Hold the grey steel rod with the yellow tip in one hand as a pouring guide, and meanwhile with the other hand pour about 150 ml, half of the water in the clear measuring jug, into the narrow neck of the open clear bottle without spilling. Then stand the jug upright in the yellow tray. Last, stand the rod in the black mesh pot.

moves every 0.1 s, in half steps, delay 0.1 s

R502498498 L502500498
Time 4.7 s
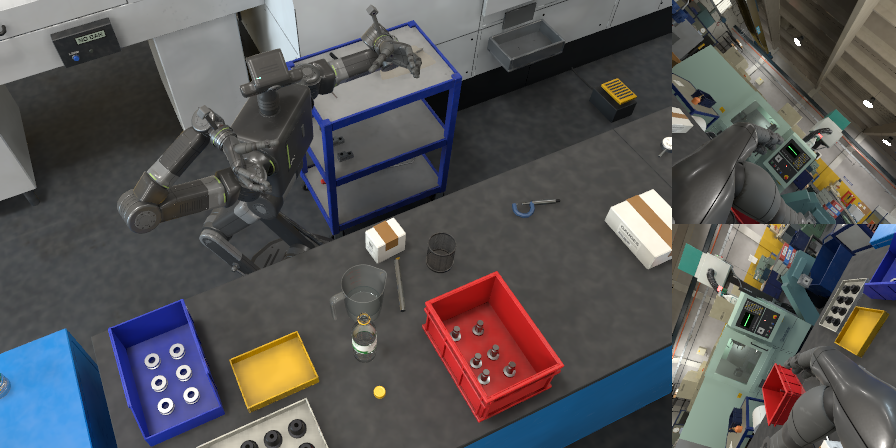C554 R448805518598496480482530406096t515488623i521606624m504606625r487607622l472604602e355840511 L529798595470490405407525526096t515512623i521394624m504394625r487393622l472396602e535870696

R502494500 L502494500
R502480500e501480496 L500480500e505492483
R500462500e501460494 L500460500e507482473
R502446500e501444492 L502446498e508468469
R504444499e500442498 L504444499e507462473
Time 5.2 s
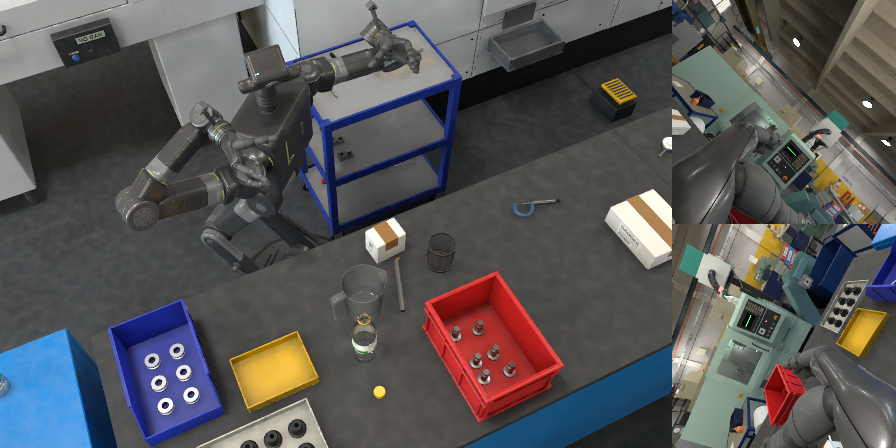C554 R447799518598496480482530406096t515488623i521606624m504606625r487607622l472604602e356837511 L529793595470490405407525526096t515512623i521394624m504394625r487393622l472396602e536868693

R504448499e500448498 L504450499e504464478
R504452499e500450498 L504452499e503464482
R504456499e501454494 L504458499e501468484
R504464499e501456492 L504464499e501474486
R504476499e502470490 L504478499e500486488
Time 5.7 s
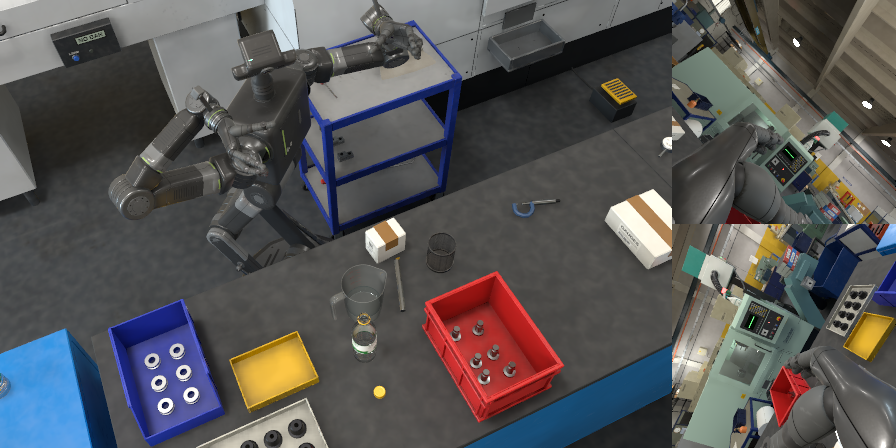C554 R448787518598496480482530406096t515488623i521606624m504606625r487607622l472604602e356823510 L529781595470490405407525526096t515512623i521394624m504394625r487393622l472396602e537859687

Re503486492 Le500496490
hold
hold
hold
hold
